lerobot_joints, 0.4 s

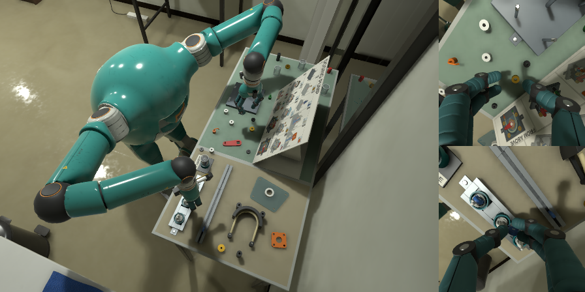R joints 147 87 -105 125 110 -80 87, 430 -230 94, 0 0 -100, 91 -41 0, 8, tips 0 -14 146, 12 8 146, -12 15 147. L joints 132 88 -80 135 -68 88 132, 375 205 112, 0 0 -100, 55 84 0, 30, tips 0 24 145, 12 -23 147, -12 -23 147. Torso joints 319. Base. Camera 690 -416 965, -30 41 -86, 81 59 0
{"right_j1.pos": 147.2, "right_j2.pos": 87.1, "right_j3.pos": -105.2, "right_j4.pos": 124.6, "right_j5.pos": 109.9, "right_j6.pos": -79.8, "right_j7.pos": 86.5, "right_grip.pos": 6, "right_thumb_x.pos": 0.0, "right_thumb_y.pos": -13.7, "right_thumb_z.pos": 145.6, "right_index_x.pos": 11.5, "right_index_y.pos": 8.0, "right_index_z.pos": 146.3, "right_middle_x.pos": -11.5, "right_middle_y.pos": 14.8, "right_middle_z.pos": 146.7, "left_j1.pos": 132.4, "left_j2.pos": 87.9, "left_j3.pos": -79.6, "left_j4.pos": 134.7, "left_j5.pos": -68.1, "left_j6.pos": 87.9, "left_j7.pos": 132.4, "left_grip.pos": 24, "left_thumb_x.pos": 0.0, "left_thumb_y.pos": 23.9, "left_thumb_z.pos": 145.4, "left_index_x.pos": 11.5, "left_index_y.pos": -22.9, "left_index_z.pos": 146.9, "left_middle_x.pos": -11.5, "left_middle_y.pos": -23.1, "left_middle_z.pos": 146.9, "t1.pos": 319.0, "forward.pos": 0.0, "left.pos": 0.0, "turn_left.pos": 0.0}

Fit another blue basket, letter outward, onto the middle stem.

{"right_j1.pos": 145.6, "right_j2.pos": 87.7, "right_j3.pos": -106.4, "right_j4.pos": 128.3, "right_j5.pos": 107.2, "right_j6.pos": -77.1, "right_j7.pos": 113.8, "right_grip.pos": 4, "right_thumb_x.pos": 0.0, "right_thumb_y.pos": -11.7, "right_thumb_z.pos": 145.4, "right_index_x.pos": 11.5, "right_index_y.pos": 8.1, "right_index_z.pos": 146.2, "right_middle_x.pos": -11.5, "right_middle_y.pos": 12.3, "right_middle_z.pos": 145.8, "left_j1.pos": 132.4, "left_j2.pos": 87.9, "left_j3.pos": -79.6, "left_j4.pos": 134.7, "left_j5.pos": -68.1, "left_j6.pos": 87.9, "left_j7.pos": 132.4, "left_grip.pos": 24, "left_thumb_x.pos": 0.0, "left_thumb_y.pos": 24.2, "left_thumb_z.pos": 145.5, "left_index_x.pos": 11.5, "left_index_y.pos": -22.8, "left_index_z.pos": 146.9, "left_middle_x.pos": -11.5, "left_middle_y.pos": -23.0, "left_middle_z.pos": 147.0, "t1.pos": 319.1, "forward.pos": 0.0, "left.pos": 0.0, "turn_left.pos": 0.0}
